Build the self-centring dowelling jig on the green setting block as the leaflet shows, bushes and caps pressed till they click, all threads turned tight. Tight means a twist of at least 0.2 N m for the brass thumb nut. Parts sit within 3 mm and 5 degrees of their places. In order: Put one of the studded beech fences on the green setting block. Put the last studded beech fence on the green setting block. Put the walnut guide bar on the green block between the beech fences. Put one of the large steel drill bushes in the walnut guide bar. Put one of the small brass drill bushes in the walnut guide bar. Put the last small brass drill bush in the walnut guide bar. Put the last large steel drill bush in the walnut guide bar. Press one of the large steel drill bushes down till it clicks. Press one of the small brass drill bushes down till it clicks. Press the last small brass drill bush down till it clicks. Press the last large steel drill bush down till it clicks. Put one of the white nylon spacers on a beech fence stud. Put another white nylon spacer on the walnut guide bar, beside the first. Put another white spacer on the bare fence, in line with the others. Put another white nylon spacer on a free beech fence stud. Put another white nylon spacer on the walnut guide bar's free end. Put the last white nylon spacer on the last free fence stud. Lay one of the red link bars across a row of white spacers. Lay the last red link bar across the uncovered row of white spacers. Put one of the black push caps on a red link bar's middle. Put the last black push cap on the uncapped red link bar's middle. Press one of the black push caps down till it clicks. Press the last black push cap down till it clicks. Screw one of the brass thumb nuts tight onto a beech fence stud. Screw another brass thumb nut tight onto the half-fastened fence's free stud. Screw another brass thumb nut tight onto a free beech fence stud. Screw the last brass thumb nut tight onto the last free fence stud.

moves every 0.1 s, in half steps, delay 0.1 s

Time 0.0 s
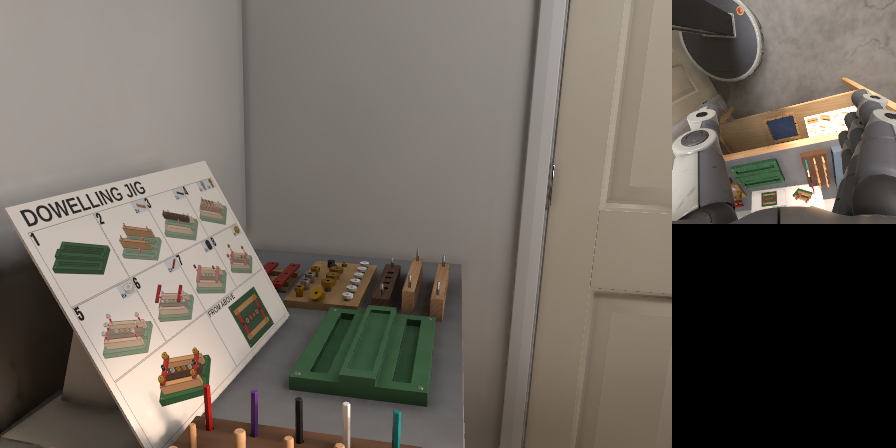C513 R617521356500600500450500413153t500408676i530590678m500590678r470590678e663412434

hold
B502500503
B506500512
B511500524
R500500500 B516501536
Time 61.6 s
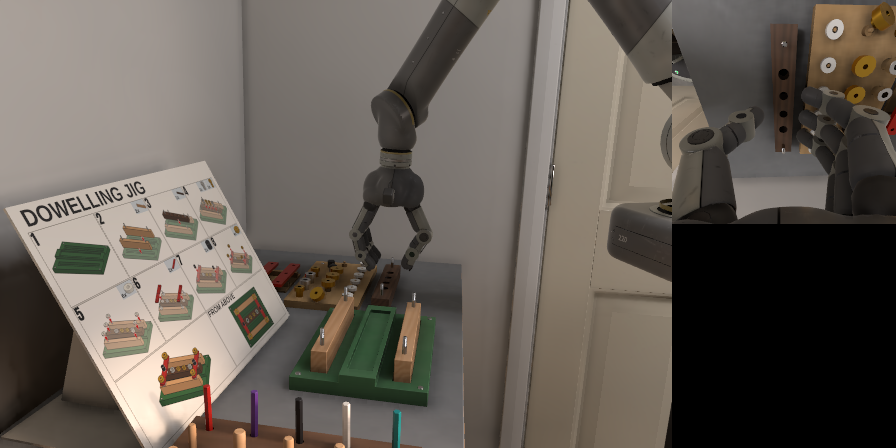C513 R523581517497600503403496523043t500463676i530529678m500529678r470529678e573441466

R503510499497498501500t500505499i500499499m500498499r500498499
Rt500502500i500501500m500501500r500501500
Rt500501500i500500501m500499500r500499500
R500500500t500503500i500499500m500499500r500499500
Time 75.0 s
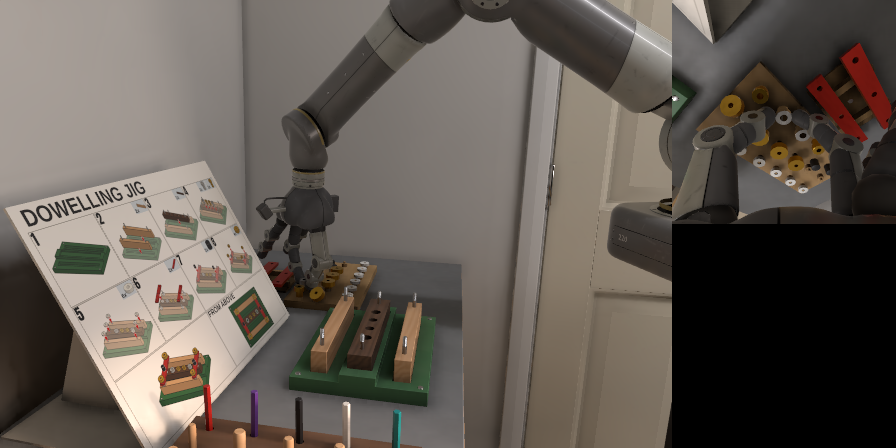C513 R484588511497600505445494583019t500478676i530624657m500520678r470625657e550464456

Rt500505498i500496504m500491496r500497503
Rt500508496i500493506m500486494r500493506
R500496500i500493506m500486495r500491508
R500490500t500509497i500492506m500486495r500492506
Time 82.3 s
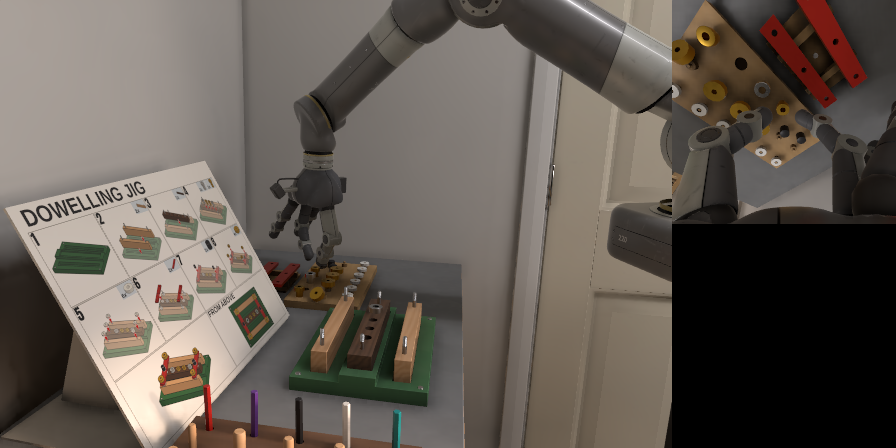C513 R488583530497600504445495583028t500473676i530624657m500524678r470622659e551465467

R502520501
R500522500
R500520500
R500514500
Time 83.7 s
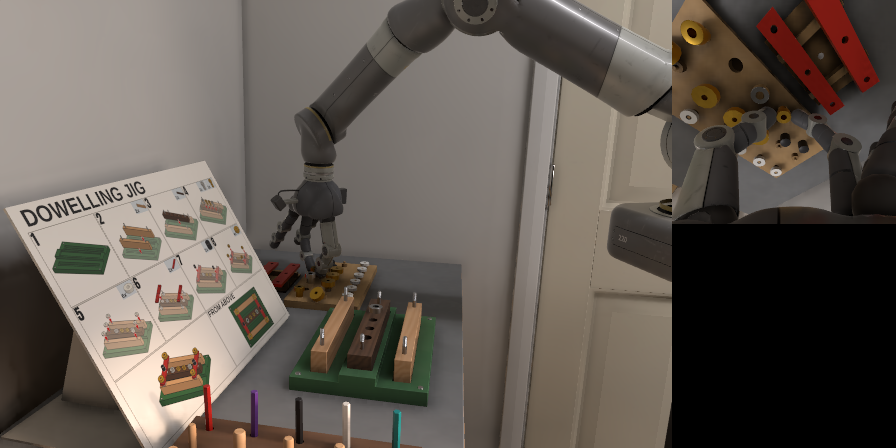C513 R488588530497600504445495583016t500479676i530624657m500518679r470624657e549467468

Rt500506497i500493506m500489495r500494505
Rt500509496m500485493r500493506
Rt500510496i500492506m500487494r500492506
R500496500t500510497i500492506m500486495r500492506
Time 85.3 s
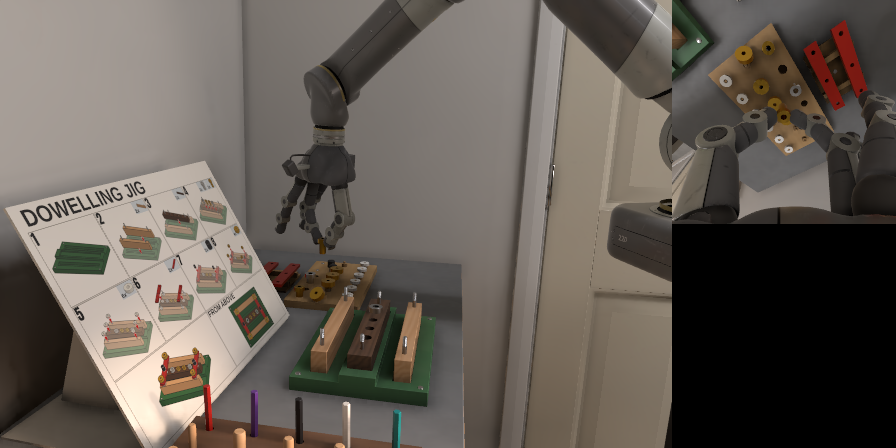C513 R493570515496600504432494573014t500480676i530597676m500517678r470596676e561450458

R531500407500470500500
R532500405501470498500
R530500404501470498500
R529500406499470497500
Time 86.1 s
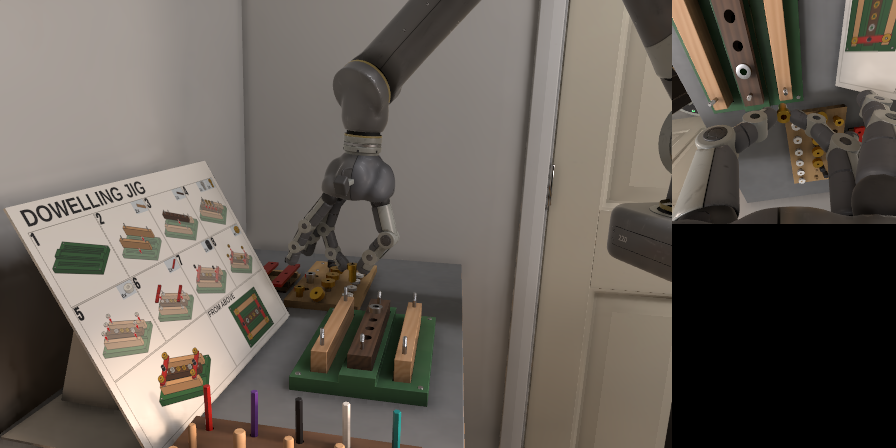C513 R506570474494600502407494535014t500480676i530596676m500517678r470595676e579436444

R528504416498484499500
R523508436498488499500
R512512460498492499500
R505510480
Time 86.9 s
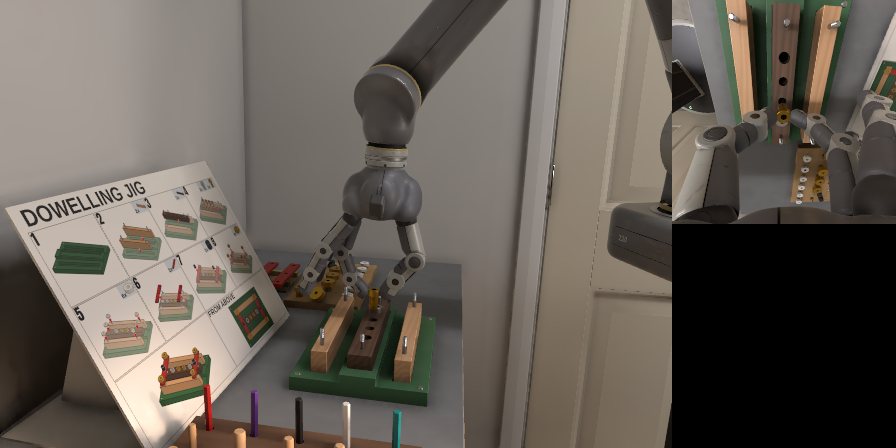C513 R513572453495600501402495520014t500480676i530596676m500517678r470595676e585433438

R502516501501500503500
R500522500
R500524500
R500524500
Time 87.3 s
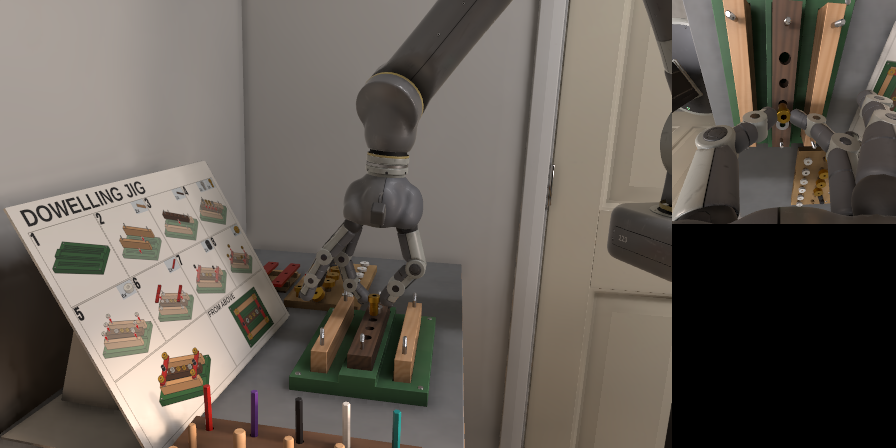C513 R513575453494600501402494521014t500480676i530596676m500517678r470595676e583434437

R500520500
R500516500
R500514500
R500510500
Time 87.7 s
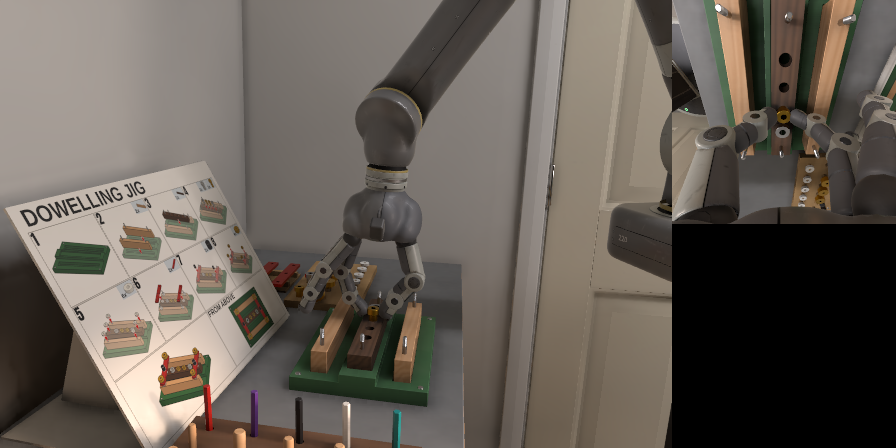C513 R513580453494600501402494520014t500480676i530596676m500517678r470595676e580436437

hold
hold
Rt500505498m500493497
Rt500501500m500499500
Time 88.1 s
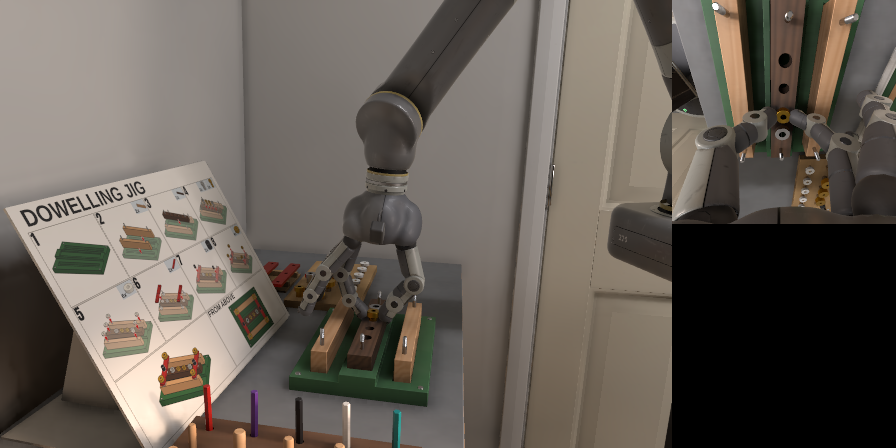C513 R512581453493600501402493520013t500480676i530596676m500516678r470595676e580437437

Rt500498500m500501500
Rt500497500m500503500
Rt500497499m500504500
Rt500495500i500508496m500508501r500508496
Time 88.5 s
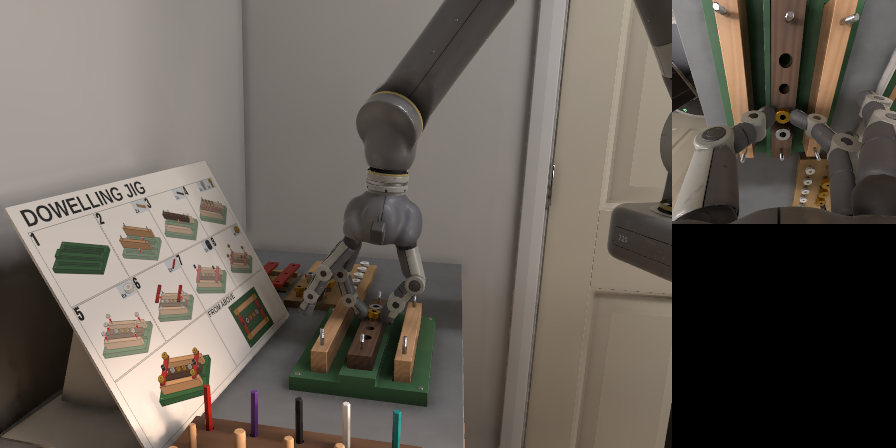C513 R513581453493600501402493520017t500477676i530596676m500517677r470595676e580437437

Rt500495500i500517490m500509502r500517491
Rt500498500i500521487m500506501r500523486
R500492500i500519487m500502500r500519487
R500482500i500513490
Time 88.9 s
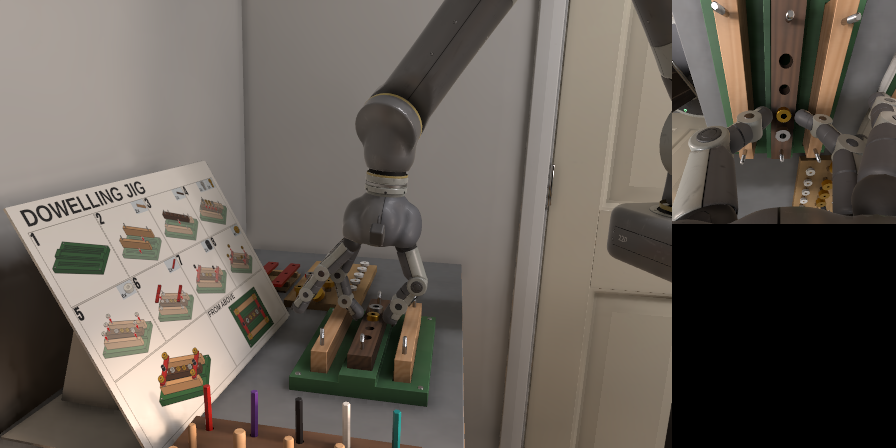C513 R513581453494600501402494520029t500473676i530610668m500525678r470610668e579437437

R495470507500504500500i500508494r500507494
R486464521500514500500i500504496r500505496
R472468543500528500500
R457478568500544500500i500502498
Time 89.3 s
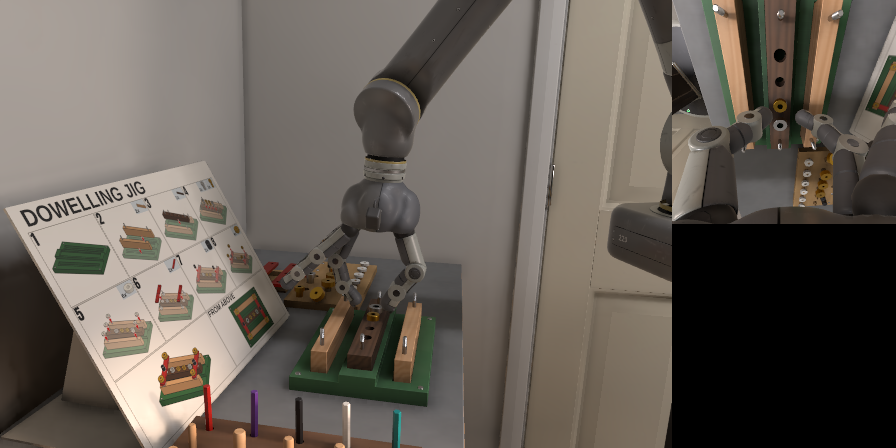C513 R511575455493600502403493525029t500473676i530624658m500525678r470623659e582435438

R445488584501560498500i500505496
R441496589501570498500r500501498
R440500591500574500500i500503497
R440500591499576502500r500503497
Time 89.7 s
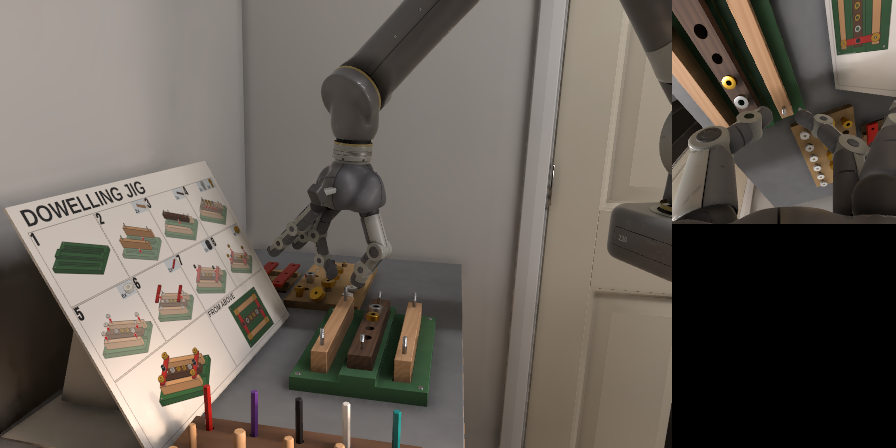C513 R500572472496600504423494564029t500473676i530624657m500525678r470623659e573441438

R443504590499572502500
R445510584500566500500
R453522572500554500500
R464536553501540503500
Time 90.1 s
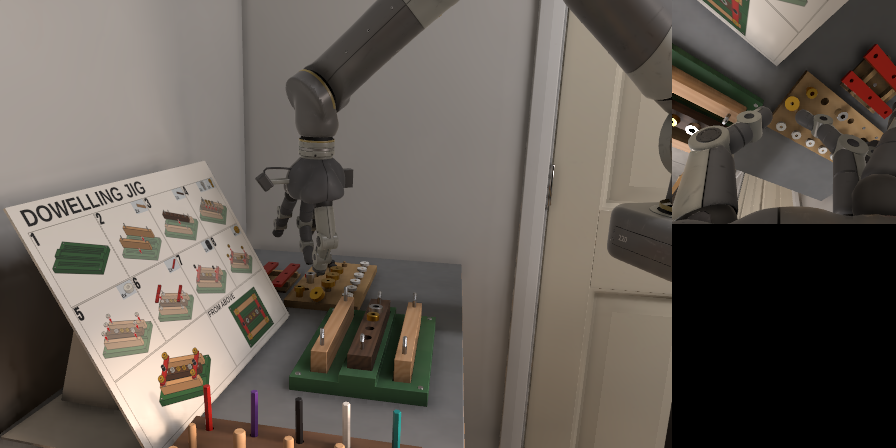C513 R487573492499600505469495595029t500473676i530625656m500525678r470622659e559454441

R479540535501528503500
R490536516501518503500
R496524505501510503500
R500510500
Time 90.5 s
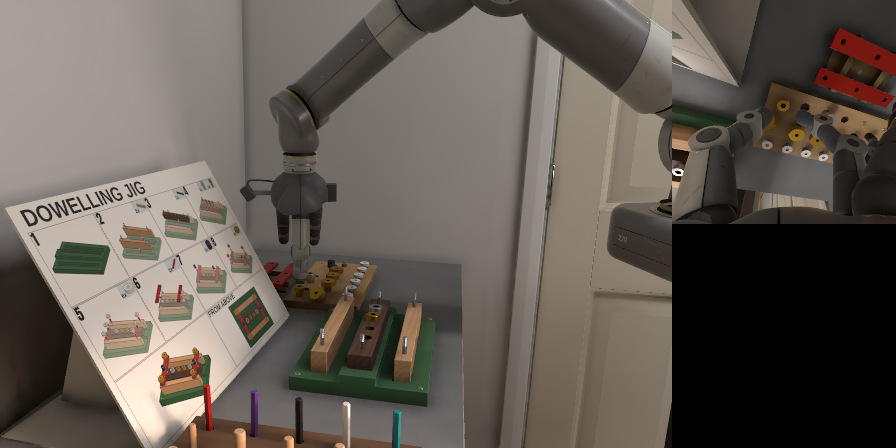C513 R482581501500600505493495600029t500473676i530625656m500525678r470622659e550464445

R500502500
R500500500
hold
R500502500
R501508498
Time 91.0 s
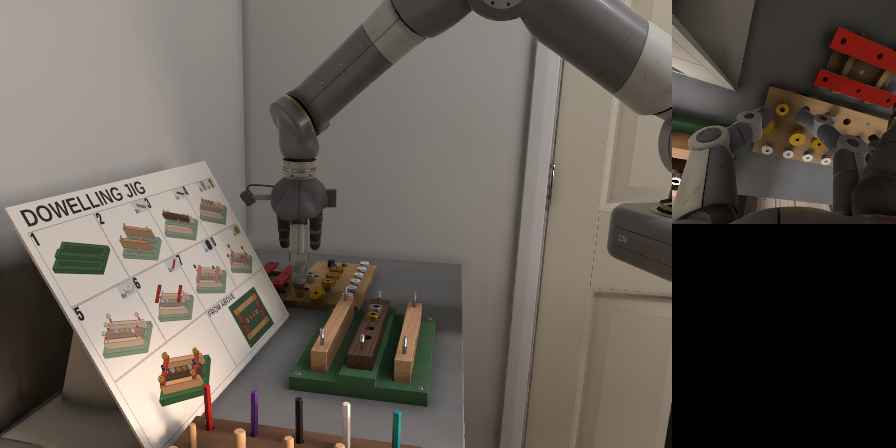C513 R481582501499600505494495600029t500473676i530625656m500525678r470622659e550465445

R501516498
R500522500
R500522500e491516497
R500518500
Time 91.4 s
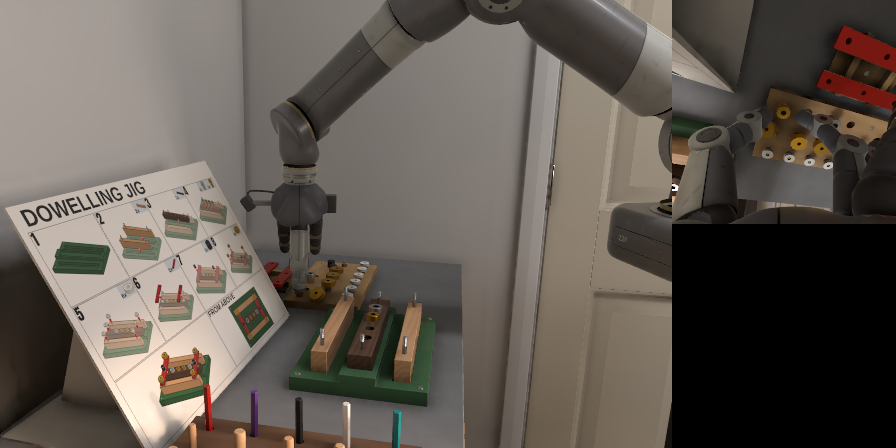C513 R482586501499600505494495600029t500473676i530625656m500525678r470622659e549466445

R500510500
hold
hold
hold
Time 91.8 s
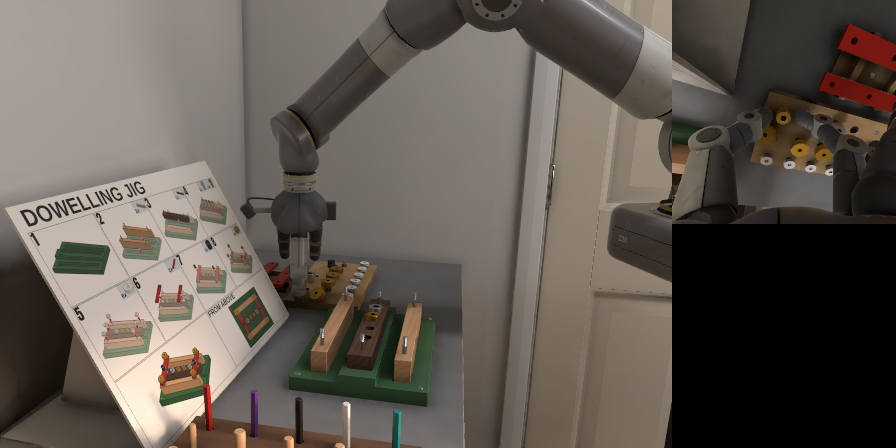C513 R481588501499600505494495600029t500473676i530625656m500525678r470622659e548468444

R501500498t500504500m500496500r500502498
Rt500505500
R500500500m500496500
Rt500505500m500496500
Rt500505500m500496500
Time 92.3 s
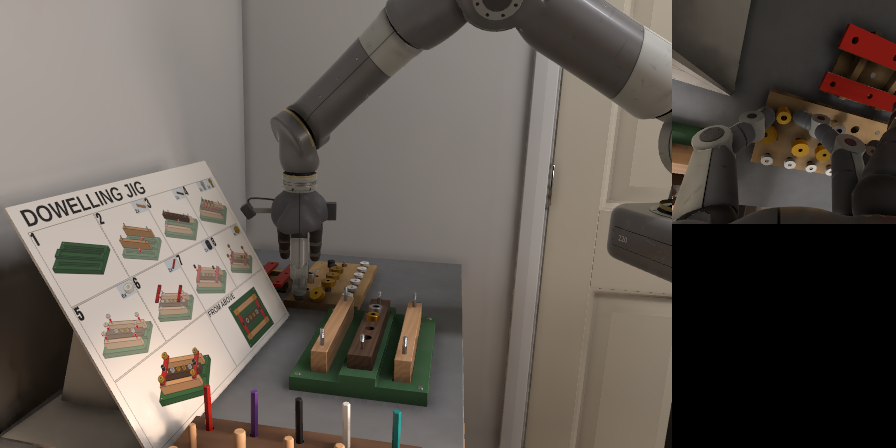C513 R482588501499600505494495600021t500477676i530625656m500521678r470621660e548468444

Rt500505500m500496500
Rt500505500m500496500
Rt500502499i500498502m500495498
Rt500505497i500493506m500490496r500499500
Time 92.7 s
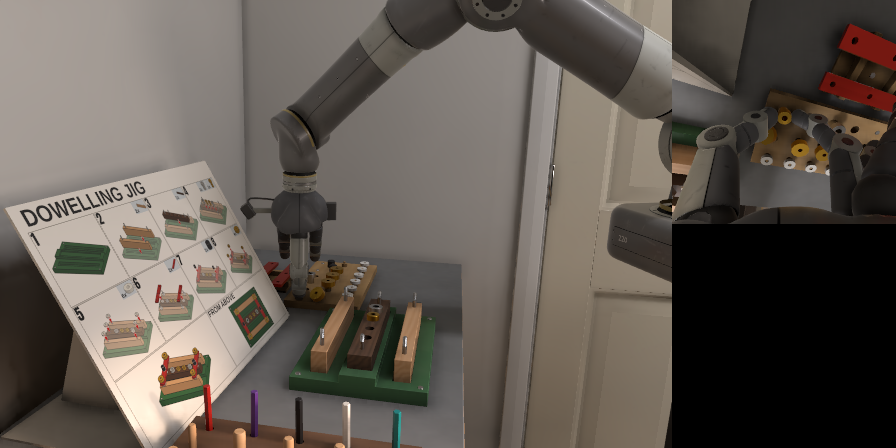C513 R481588501499600505494495600015t500481676i530625656m500519678r470621660e548468444

Rt500508496m500485494r500495504
Ri500492506m500487495r500493506
R500494500t500509497i500492506m500486495r500494504
R500486500i500492506r500495503
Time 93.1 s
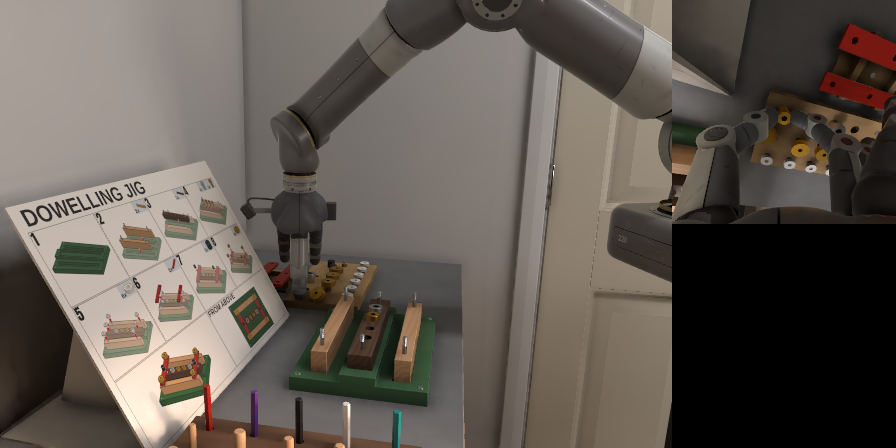C513 R482588501499600505494495600013t500481675i530618662m500517677r470614666e548468444

R500478500i500492505r500496503
R501472498500498500500i500492505m500487495r500493505
R504460495500492500500i500492505
R508450488501484498500i500492505r500499501
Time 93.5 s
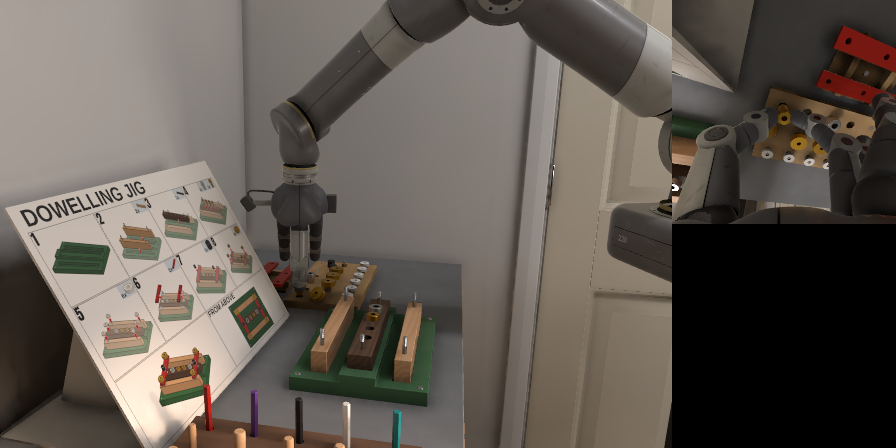C513 R481584501499600505494495600013t500481675i530608669m500517677r470609670e550466444

R514452471500476500500i500492505
R522462455500468500500i500493504
R532474439501460498500
R539484427499452497500
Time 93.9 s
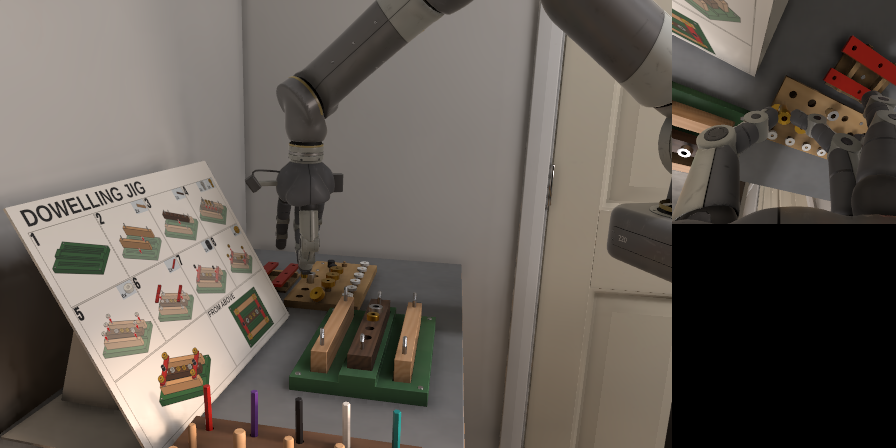C513 R485574495498600505476494597013t500481675i530599675m500517677r470606672e557456442

R542494417499442497500
R545498414500436500500
R548500413500434500500
R548498413501436498500
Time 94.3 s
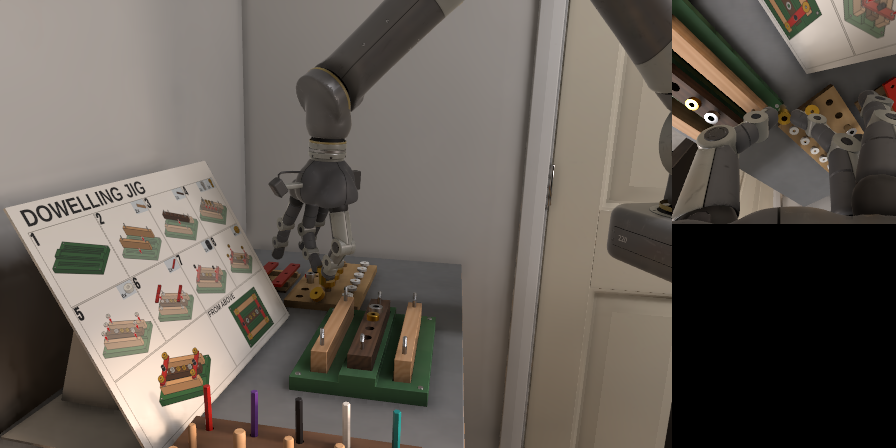C513 R494572477496600504437494578013t500481675i530597676m500517677r470606672e568445438

R546500412499438497500
R544500412499442497500
R543500420500454500500
R538500429500464500500
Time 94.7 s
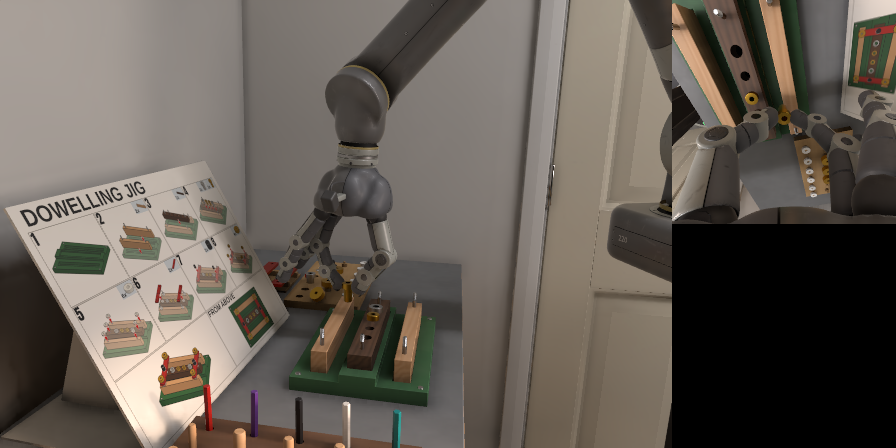C513 R504572457495600502408494539013t500481675i530597676m500517677r470606672e579437436

R527500448499476497500
R515500469499488497500
R507500486
R503500497
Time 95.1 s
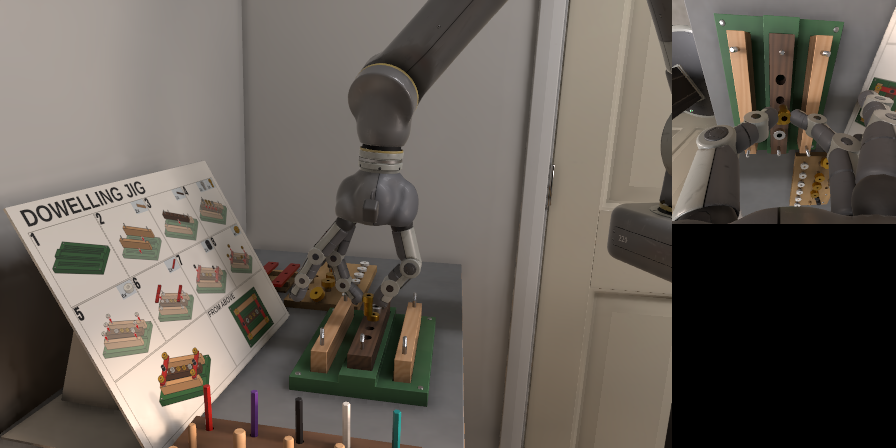C513 R510572445495600501402495520013t500481675i530597676m500517677r470606672e584434434

hold
hold
R500508500499500502500
R503516499501500504500
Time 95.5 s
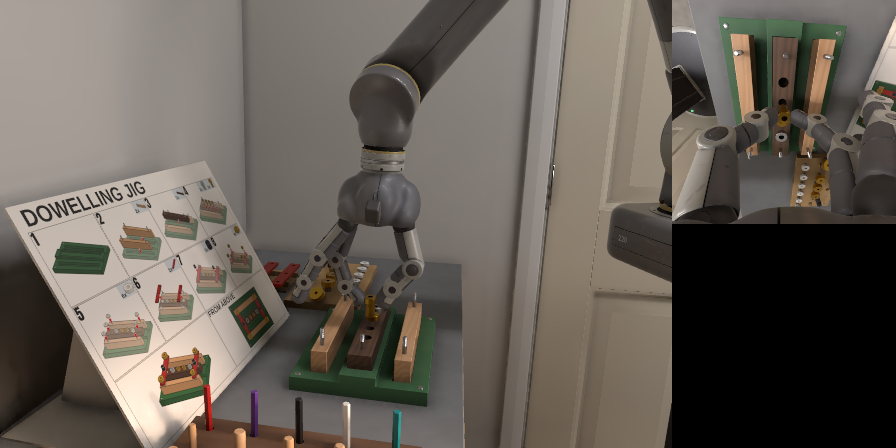C513 R511572445495600501402495520013t500481675i530597676m500517677r470606672e585434434

R502522501
R502524501501500503500
R500522500
R500520500
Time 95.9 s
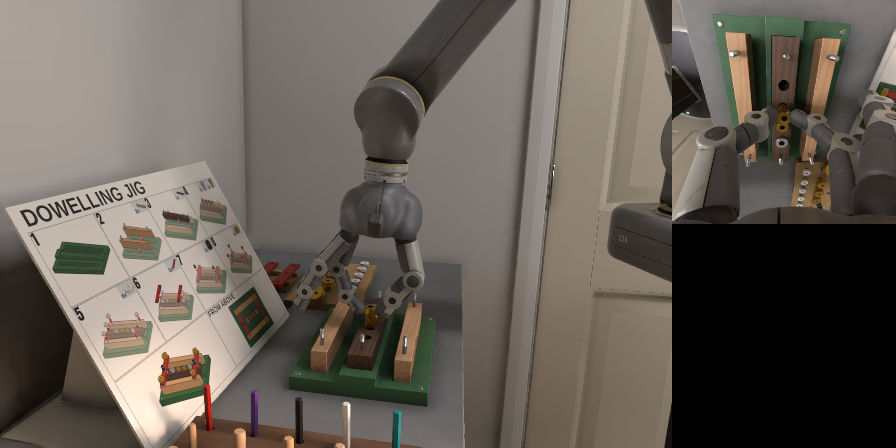C513 R511577445493600502402492520013t500481675i530597676m500517677r470606672e582436434

R500518500
R500514500
R500508500
hold
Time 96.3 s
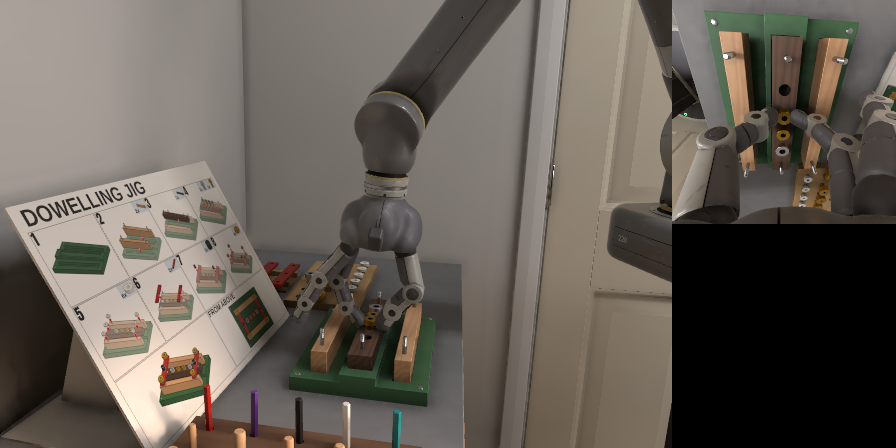C513 R511581445493600502402492520013t500481675i530597676m500517677r470606672e580437433

hold
Rt500504499m500493498r500501499
Rt500501500m500499500r500501500
Rt500498500m500501500
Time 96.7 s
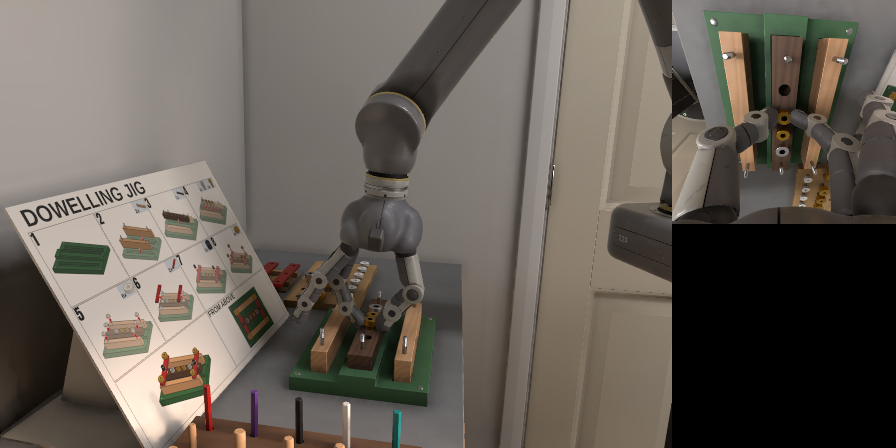C513 R511581445492600502402492520013t500481676i530597676m500517677r470605672e580437433

Rt500497500m500503500r500501499
Rt500496499m500504500
Rt500495500i500508496m500507501r500505497
Rt500494500i500516491m500508501r500512492
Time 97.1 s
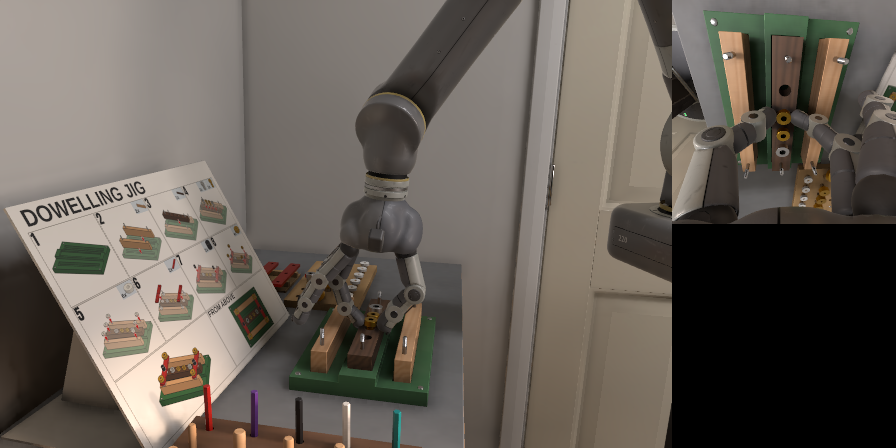C513 R511581445492600502402492520018t500478675i530597676m500519677r470606671e580437433

Ri500520487m500505501r500512491
R500492500t500498500i500516488m500501500r500511491
R502482501i500510492r500509492
R501464504500498500500i500509493r500509492
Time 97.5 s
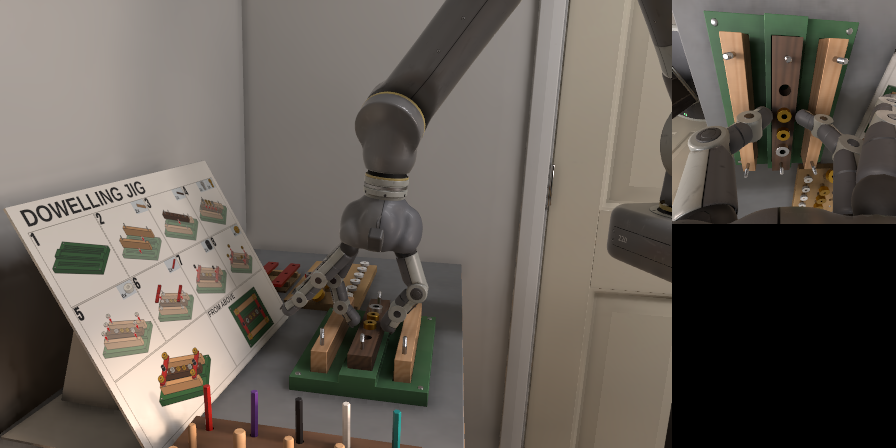C513 R511580445492600502402492520029t500473676i530615665m500525678r470616664e580437433

R499446508500494500500r500509492e532480505
R499440521500490500500i500505495
R499444538501488498500i500503497r500505496
R499458557501486498500r500504496
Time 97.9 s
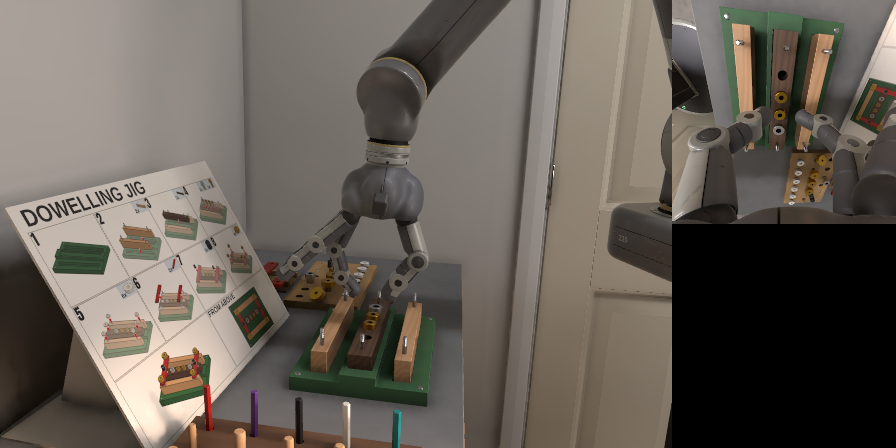C513 R511569448492600501401492515028t500473676i530622659m500525678r470622659e587433435

R498472571501484498500r500502498
R497484586499480497500i500501499
R492494599498476499500
R485500607500474500500
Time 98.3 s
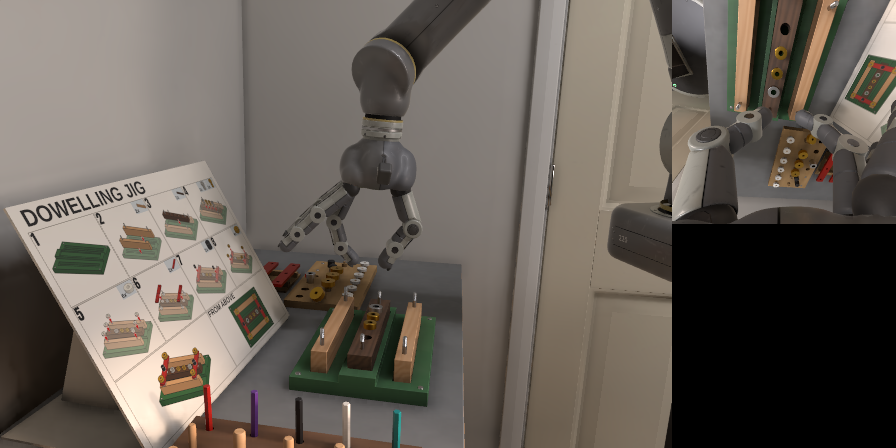C513 R511563465493600500400493501028t500473676i530624657m500525678r470625657e589431443

R475500606501474498500
R466500601501472498500
R458502600500470500500
R453500598502472501500
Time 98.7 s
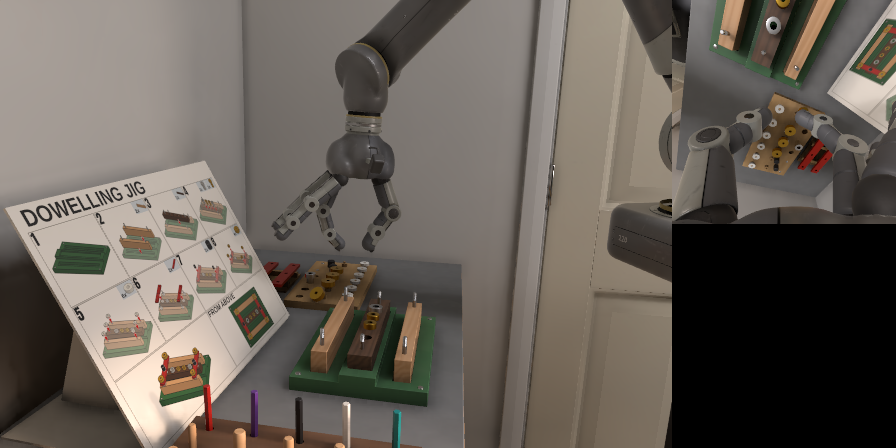C513 R504563488494600498402494479028t500473676i530625657m500525678r470625657e581434454

R448500594502472501500
R447504585500474500500
R454512577500478500500
R461524563502482501500
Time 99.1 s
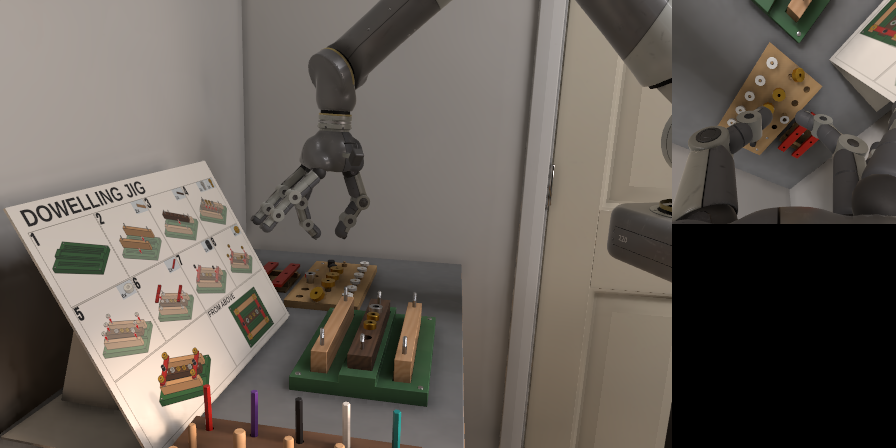C513 R493564509495600497409495459028t500473676i530625657m500525678r470625657e570443465

R467536550501486503500
R476552538501488503500
R484566528502488501500e465544521
R490564516500490500500e471538515
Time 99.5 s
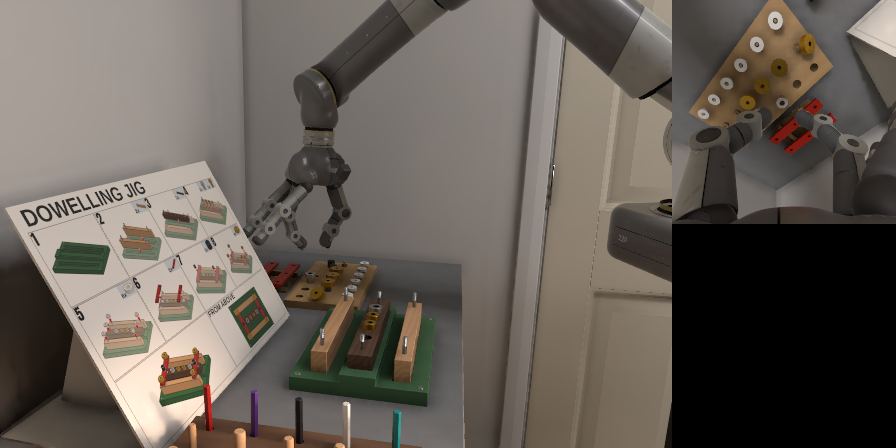C513 R487573519496600497414495449028t500473676i530625657m500525678r470625657e562453474

R494548506501492503500
R499528502501496503500
hold
hold
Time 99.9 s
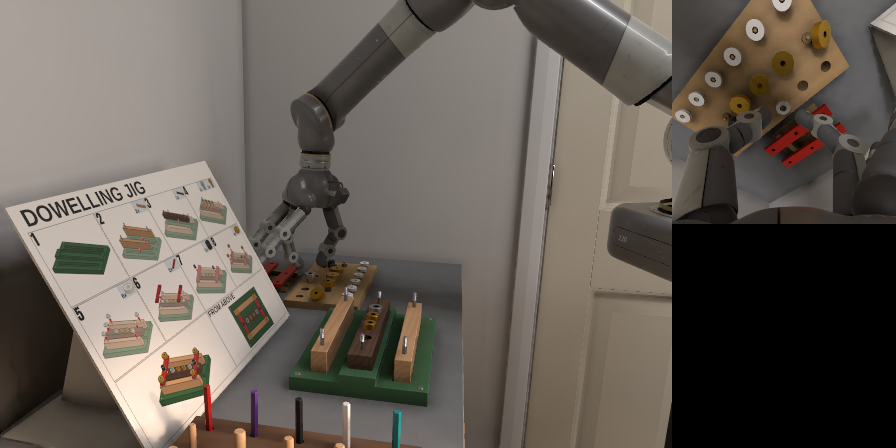C513 R486583521496600497417495445028t500473676i530625657m500525678r470625657e557459477

hold
hold
R501506498
R501512498
R501518498
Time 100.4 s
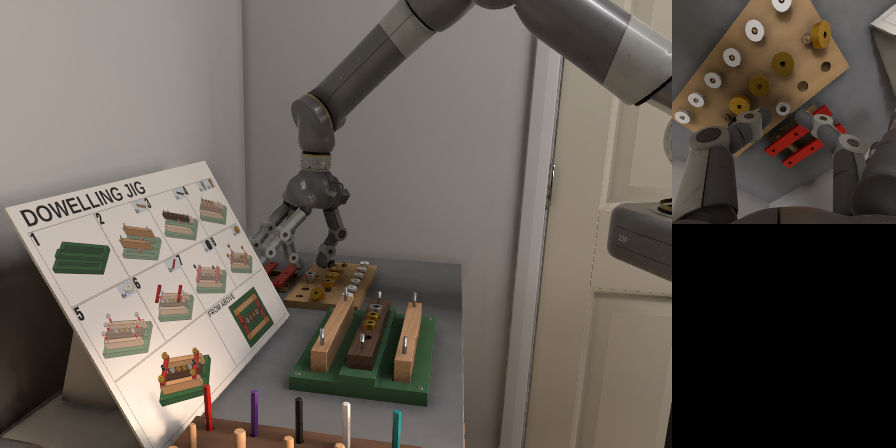C513 R486583520495600497417495445028t500473676i530625657m500525678r470625657e557459477

R500522500
R500520500
R500514500
R500506500
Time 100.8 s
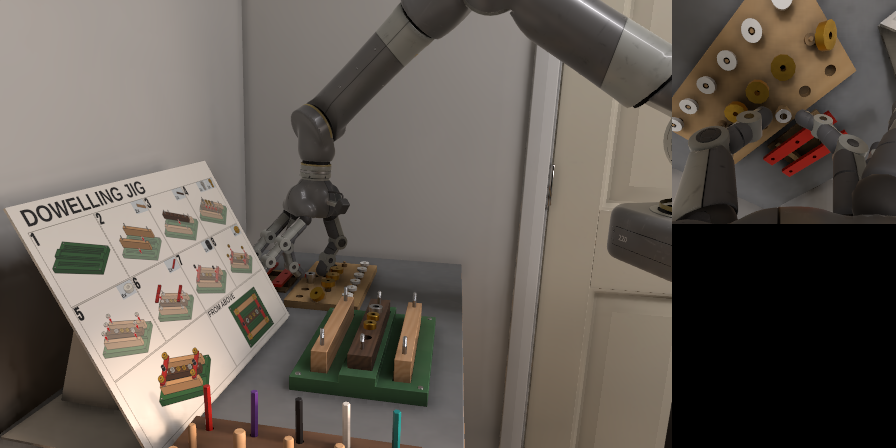C513 R486587520496600497417495445028t500473676i530625657m500525678r470625657e556461477

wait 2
Rt500504500m500497500
Rm500496500
Rt500504500
Rt500504500m500496500
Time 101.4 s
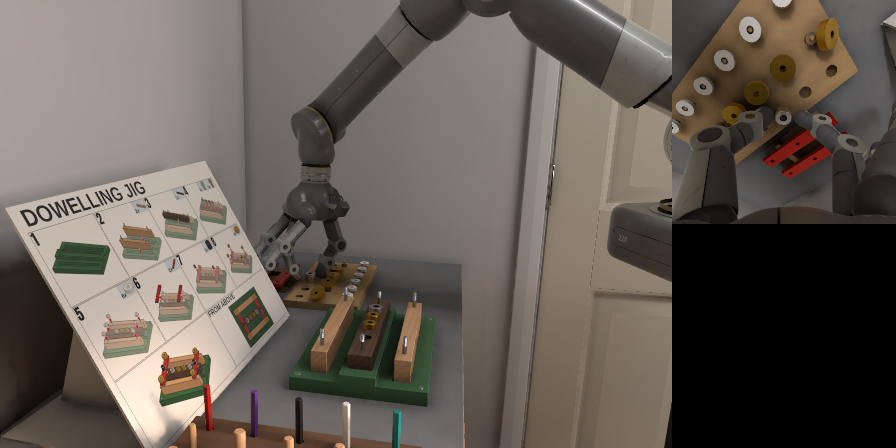C513 R486588520495600497417495445023t500476676i530625657m500522678r470625657e556461477

Rt500504500m500496500
Rt500504500
Rt500501499i500499501m500498499r500499501
Rt500504498i500495504m500492497r500495504
Rt500508497i500493506m500487495r500493506
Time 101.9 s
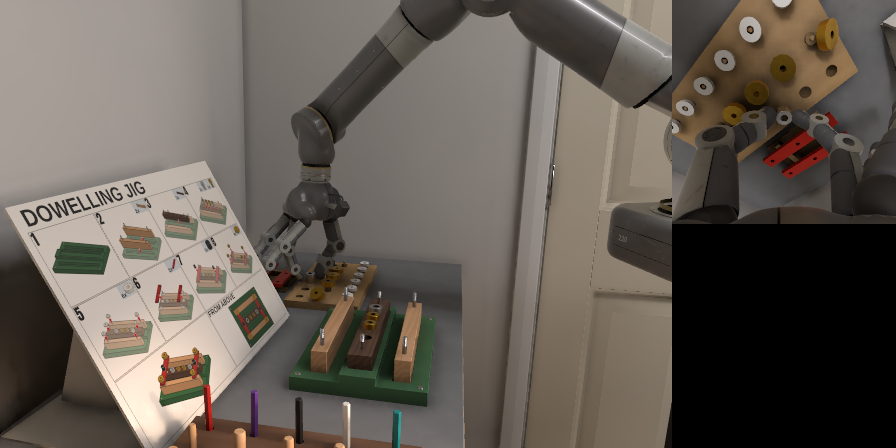C513 R486588520495600497417495445018t500479676i530625657m500520678r470625657e556461477

Ri500492506m500487495r500493506
Rt500509497i500492506m500487495r500492506
R500494500i500492506r500492506
R500486500i500492505r500492506
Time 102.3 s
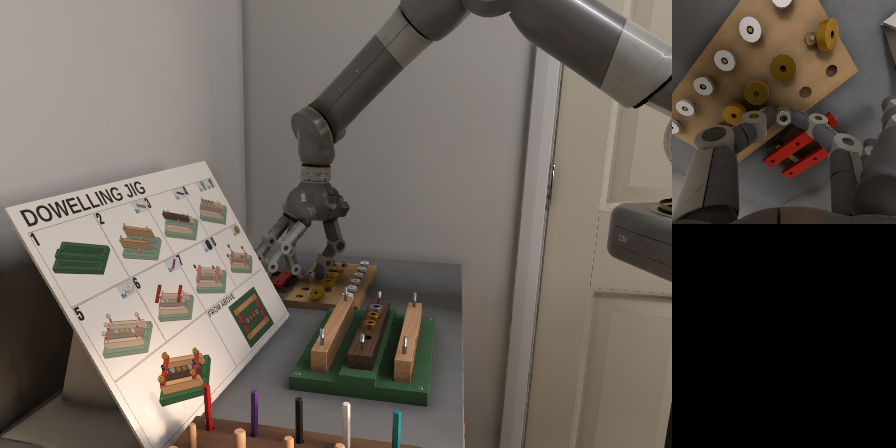C513 R486588520495600497417495445016t500479675i530616664m500518677r470617663e555461477

R500478500i500492505r500492505
R500470500i500492505r500492505
R501456496500504500500i500492505r500492505
R504442489500508500500i500492504r500492504
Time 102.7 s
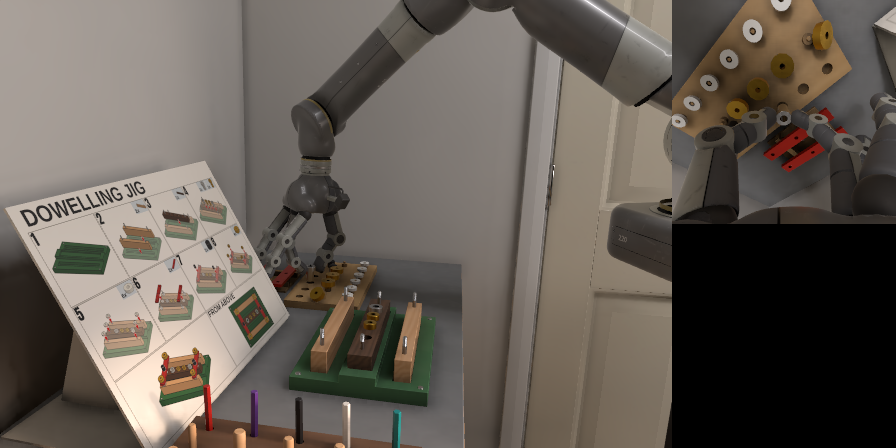C513 R486584520495600497417494445016t500479675i530607670m500518677r470607670e557459477

R507438475500510500500i500491504
R512444460501514498500
R516458444501516498500i500496502r500496502
R520472431498518499500
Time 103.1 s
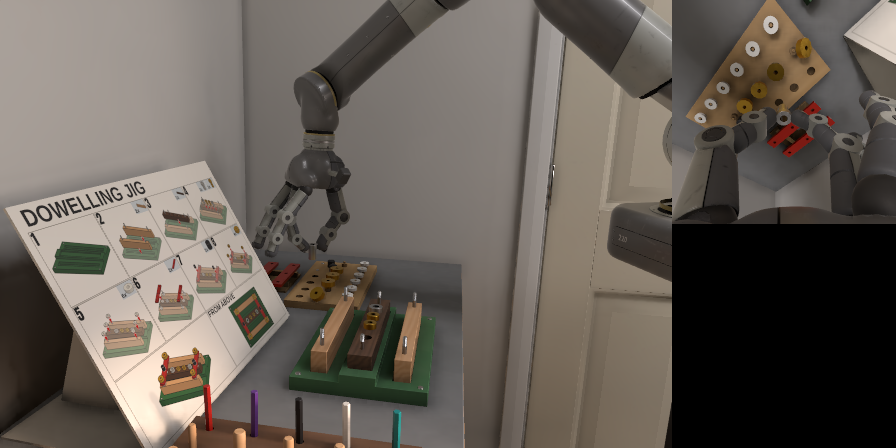C513 R487571515495600498412495452016t500479675i530597675m500518677r470599674e562451471

R524486415498522499500
R527494406501524498500
R528500397501528498500
R529500394500530500500e530474434
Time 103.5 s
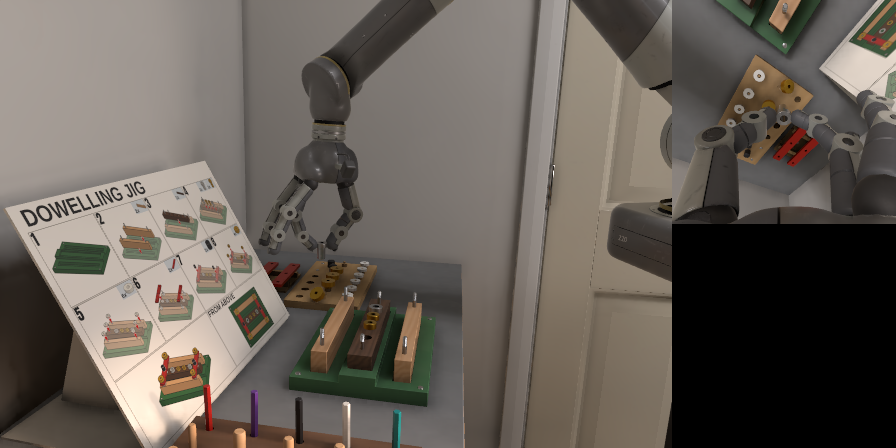C513 R492567497495600498406494467016t500479675i530595676m500518677r470596676e569443460

R530500396500530500500
R530498396498530499500
R530500396499530497500
R529500396501528498500
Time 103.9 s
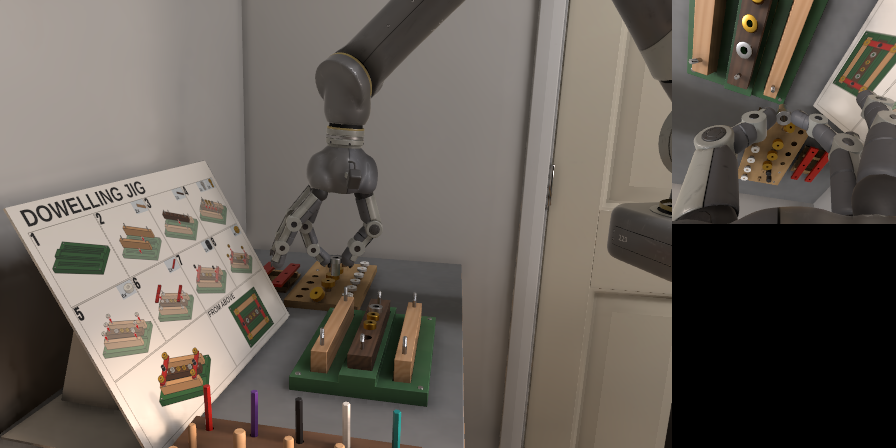C513 R499567474494600500401494490016t500479675i530595676m500518677r470596676e576437447

R529500396500526500500
R530502396498524499500
R528508404499520497500
R523516417499516497500
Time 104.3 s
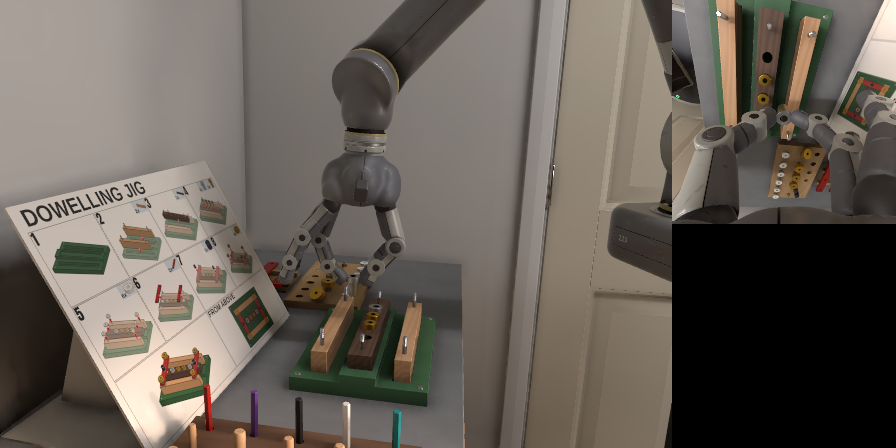C513 R506567450494600501401494511016t500479675i530595676m500518677r470596676e584434436

R516522444500510500500
R508522471500506500500
R503514491
hold
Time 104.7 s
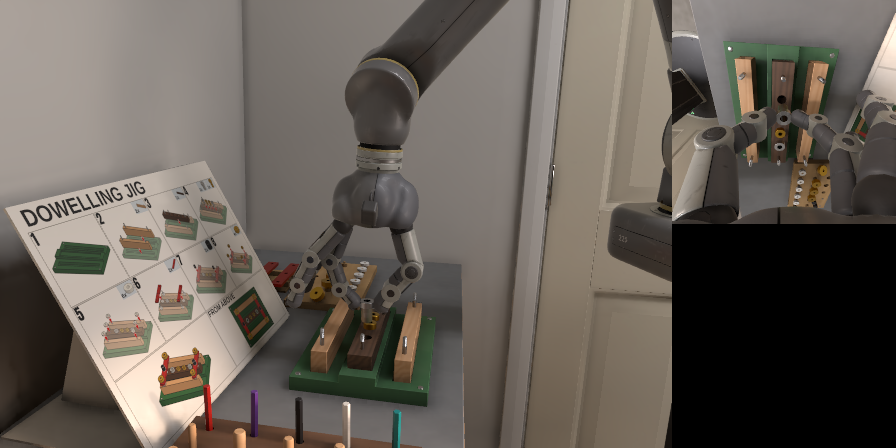C513 R509572437495600502402495520016t500479675i530595676m500518677r470596676e585435429

hold
hold
R500508500499500502500
R500518500
